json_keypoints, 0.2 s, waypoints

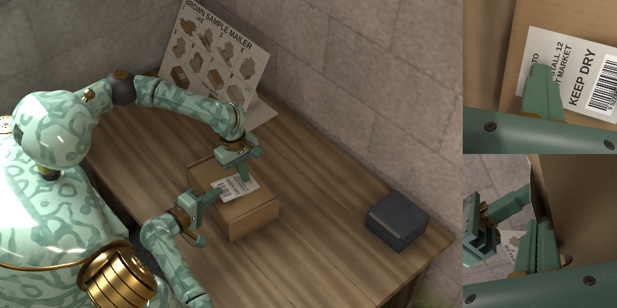R 470 -8 96, 99 9 -13, -13 2 -99, 0. L 561 -14 99, 7 -21 -98, -99 14 -10, 0. Base. Camera -53 -780 1283, 40 54 -74, 77 -63 -4
{"right": {"points": [351.3, -19.5, 111.5, 471.1, -8.5, 106.3, 468.5, -8.1, 86.4]}, "left": {"points": [552.2, 10.8, 216.0, 551.1, -13.0, 97.9, 570.8, -15.7, 100.0]}, "base": [0.0, 0.0, 0.000]}

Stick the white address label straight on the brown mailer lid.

{"right": {"points": [351.2, -19.7, 110.3, 471.0, -8.4, 106.1, 468.6, -8.1, 86.3]}, "left": {"points": [552.2, 10.6, 208.9, 550.7, -13.0, 90.8, 570.4, -15.7, 92.8]}}
